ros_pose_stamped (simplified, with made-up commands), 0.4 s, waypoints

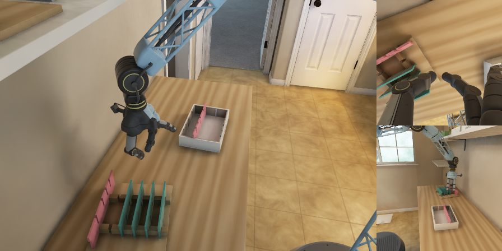R 842 -150 137, -4 -6 -100, -52 -85 7, 12, tips 0 -19 175, 30 119 162, 0 16 178, -30 124 157. Base. Camera 689 547 757, 1 -80 -60, -100 -3 2
pose: {position: {x: 0.8415, y: -0.1496, z: 0.1369}, orientation: {x: 0.962, y: -0.269, z: -0.010, w: 0.033}}
gripper: {position: 0.0120}
thumb: {thumb_x: 0.0000, thumb_y: -0.0188, thumb_z: 0.1753}
index: {index_x: 0.0303, index_y: 0.1188, index_z: 0.1621}
middle: {middle_x: 0.0000, middle_y: 0.0165, middle_z: 0.1777}
ring: {ring_x: -0.0303, ring_y: 0.1243, ring_z: 0.1568}
base: {forward: 0.0000, left: 0.0000, turn_left: 0.000}

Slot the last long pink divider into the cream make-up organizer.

pose: {position: {x: 0.8851, y: -0.0801, z: 0.1336}, orientation: {x: 0.883, y: -0.469, z: -0.014, w: 0.030}}
gripper: {position: 0.0118}
thumb: {thumb_x: 0.0000, thumb_y: -0.0190, thumb_z: 0.1753}
index: {index_x: 0.0303, index_y: 0.1243, index_z: 0.1565}
middle: {middle_x: 0.0000, middle_y: 0.0166, middle_z: 0.1777}
ring: {ring_x: -0.0303, ring_y: 0.1244, ring_z: 0.1568}
base: {forward: -0.0001, left: 0.0000, turn_left: 0.000}
